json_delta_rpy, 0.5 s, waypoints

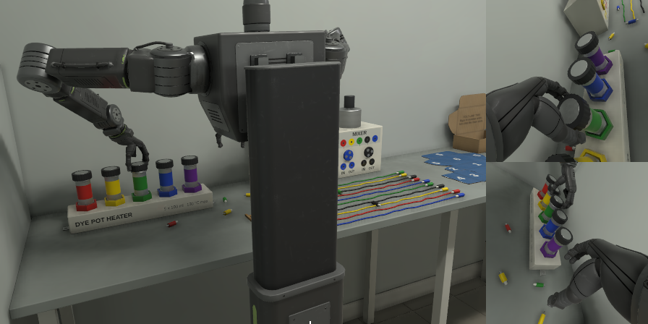R 408 -70 223, 0 0 -100, 65 76 0, 66, tips 12 0 105, 20 79 105, 6 79 105, -9 34 56, -18 33 50. L 493 237 178, 0 1 -100, -62 79 1, 62, tips 12 -2 104, 20 -77 105, 5 -77 105, -9 -35 47, -18 -35 43. Base. Camera -825 452 528, 88 -40 -27, -43 -90 -4

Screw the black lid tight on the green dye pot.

{"right": {"position": {"x": 0.0, "y": -0.1, "z": -0.2}, "thumb": {"thumb_x": -0.7, "thumb_y": -0.2, "thumb_z": -0.1}, "index": {"index_x": -0.1, "index_y": -0.2, "index_z": 0.0}, "middle": {"middle_x": 0.0, "middle_y": -0.2, "middle_z": 0.0}, "ring": {"ring_x": -0.1, "ring_y": 0.0, "ring_z": -0.7}, "little": {"little_x": -0.5, "little_y": 0.1, "little_z": -0.8}}, "left": {"position": {"x": -0.9, "y": -1.3, "z": 0.9}, "rotation": {"roll": -0.3, "pitch": 0.1, "yaw": 44.7}, "grip": 0.78, "thumb": {"thumb_x": 0.0, "thumb_y": 0.2, "thumb_z": 0.0}, "index": {"index_x": -0.3, "index_y": 0.5, "index_z": 0.0}, "middle": {"middle_x": 0.0, "middle_y": -0.6, "middle_z": 0.0}, "ring": {"ring_x": 0.1, "ring_y": 2.0, "ring_z": 7.4}, "little": {"little_x": -0.2, "little_y": 1.1, "little_z": 6.0}}}
